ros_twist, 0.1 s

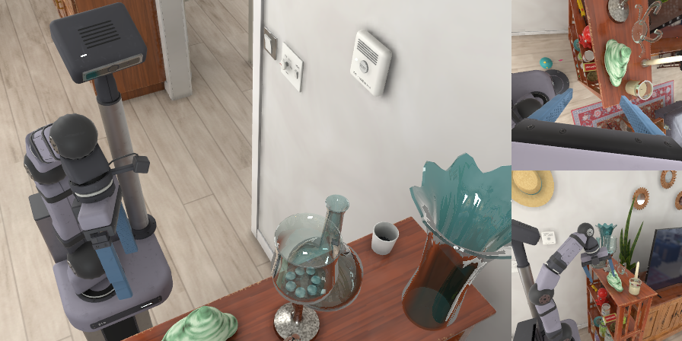R 310 61 133, 32 5 -94, 90 -31 29, 115. Camera 880 29 943, -61 32 -72, 45 90 1

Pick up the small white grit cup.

twist: {linear: {x: -0.014, y: 0.138, z: 0.034}, angular: {x: -0.68, y: -0.25, z: 1.61}}
gripper: {position: 0.111}
